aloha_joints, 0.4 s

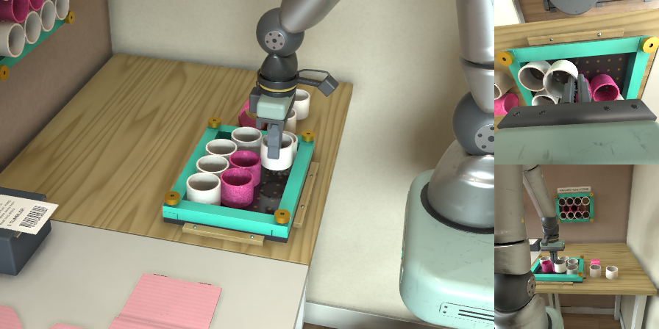R joints 1 10 -2 134 1 37 -3, 384 -15 85, -1 0 -100, 0 100 0, 4. Torso joints 477. Camera 203 1015 747, 18 -81 -55, -97 -23 3
[0.021, 0.170, -0.026, 2.337, 0.010, 0.641, -0.055, 0.03, 0.477]

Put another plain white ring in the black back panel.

[0.023, 0.205, -0.026, 2.347, 0.012, 0.594, -0.058, 0.00, 0.477]
